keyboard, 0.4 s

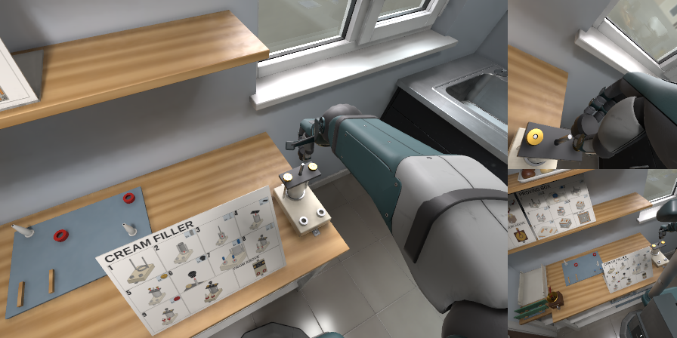R 141 508 427, 0 100 0, -2 0 100, 30, tips 15 23 124, 21 69 126, 4 69 125. Base. Head 72 54. Camera 787, 0 81 58, 100 0 0

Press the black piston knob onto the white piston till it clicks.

> d5 f33 w1 e1 x15
